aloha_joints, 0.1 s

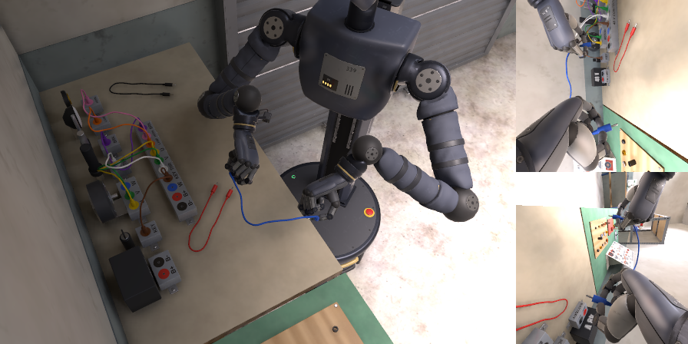R joints 34 28 -30 135 26 -90 -30, 509 -127 185, 66 -29 -70, 41 91 0, 1, tips 19 34 106, 19 56 108, 7 45 63, -10 43 56, -22 42 51. L joints 46 40 -45 135 31 -82 -15, 509 127 185, 66 29 -70, -41 91 0, 2, tips 17 -34 106, 18 -56 108, 7 -45 63, -10 -43 56, -22 -42 51. Torso joints 709. Base. Camera 1068 285 1214, -49 -29 -82, -51 86 0
[0.801, 0.701, -0.782, 2.349, 0.535, -1.439, -0.262, 0.02, 0.017, -0.034, 0.106, 0.018, -0.056, 0.108, 0.007, -0.045, 0.063, -0.010, -0.043, 0.056, -0.022, -0.042, 0.051, 0.599, 0.481, -0.530, 2.351, 0.450, -1.577, -0.516, 0.02, 0.019, 0.034, 0.106, 0.019, 0.056, 0.108, 0.007, 0.045, 0.063, -0.010, 0.043, 0.056, -0.022, 0.042, 0.051, 0.709, 0.000, 0.000, 0.000]

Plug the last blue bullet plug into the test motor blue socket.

[0.811, 0.677, -0.795, 2.343, 0.522, -1.455, -0.257, 0.00, 0.018, -0.042, 0.103, 0.020, -0.049, 0.105, 0.007, -0.045, 0.063, -0.011, -0.042, 0.056, -0.022, -0.042, 0.051, 0.590, 0.496, -0.516, 2.361, 0.464, -1.573, -0.518, 0.00, 0.020, 0.040, 0.103, 0.021, 0.047, 0.102, 0.007, 0.045, 0.063, -0.010, 0.043, 0.056, -0.021, 0.041, 0.052, 0.709, 0.000, 0.000, 0.000]
